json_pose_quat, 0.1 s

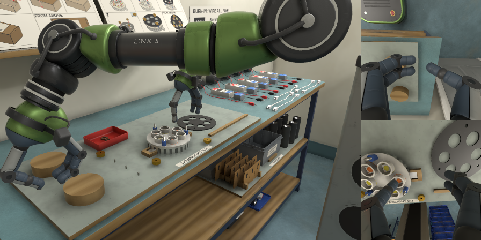R 434 -105 88, 0 0 -100, 1 -100 0, 90, tips 0 -54 146, 12 52 147, -12 53 147. L 313 414 134, 0 0 -100, 8 100 0, 18, tips 0 18 130, 12 -17 130, -12 -17 131. Base. Camera -129 582 425, 60 -71 -38, -76 -65 0
{"right": {"position": [0.434, -0.105, 0.088], "rotation": [0.001, -1.000, -0.003, -0.001], "gripper": 0.090, "thumb": [0.000, -0.054, 0.146], "index": [0.012, 0.052, 0.147], "middle": [-0.012, 0.053, 0.147]}, "left": {"position": [0.313, 0.414, 0.134], "rotation": [0.001, -0.039, -0.999, 0.000], "gripper": 0.018, "thumb": [0.000, 0.018, 0.130], "index": [0.012, -0.017, 0.130], "middle": [-0.012, -0.017, 0.131]}, "base": [0.000, 0.000, 0.000]}

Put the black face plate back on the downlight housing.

{"right": {"position": [0.447, -0.164, 0.088], "rotation": [-0.002, -1.000, -0.004, 0.000], "gripper": 0.086, "thumb": [0.000, -0.051, 0.146], "index": [0.012, 0.050, 0.147], "middle": [-0.012, 0.050, 0.147]}, "left": {"gripper": 0.017, "thumb": [0.000, 0.018, 0.129]}}
